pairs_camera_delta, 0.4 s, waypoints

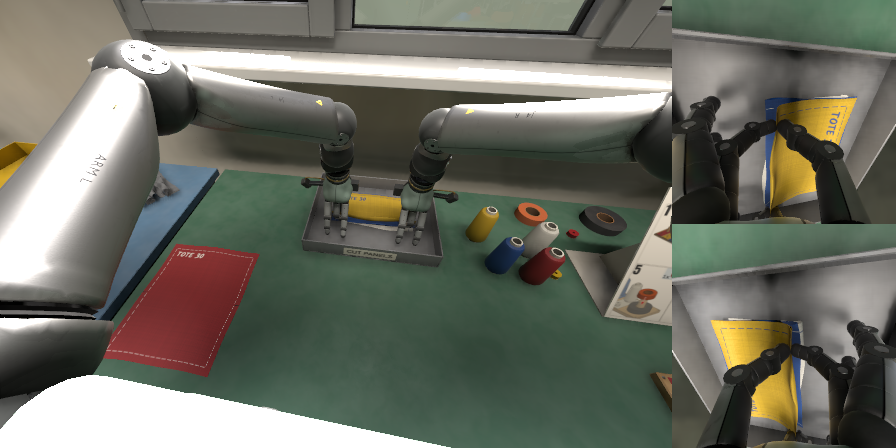R 207 -21 716, 4 50 86, -16 86 -49, 0, tips 0 -2 144, 23 77 145, 0 14 144, -23 78 145. L 10 -46 739, 4 50 87, 15 -86 49, 0, tips 0 1 144, 23 -78 145, 0 -15 144, -23 -83 143. Base. Camera 1373, 0 -66 -75

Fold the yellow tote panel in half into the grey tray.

R: position x=+1 y=+0 z=+0 rotation rx=+0.3 ry=+0.0 rz=-0.1 grip=+10 thumb thumb_x=+0 thumb_y=-17 thumb_z=+1 index index_x=+0 index_y=+20 index_z=-11 middle middle_x=+0 middle_y=+5 middle_z=+2 ring ring_x=+0 ring_y=+19 ring_z=-11 | L: position x=+1 y=+0 z=+0 rotation rx=+0.2 ry=-0.1 rz=-0.1 grip=+9 thumb thumb_x=+0 thumb_y=+17 thumb_z=+1 index index_x=+0 index_y=-18 index_z=-11 middle middle_x=+0 middle_y=-4 middle_z=+1 ring ring_x=+0 ring_y=-16 ring_z=-11
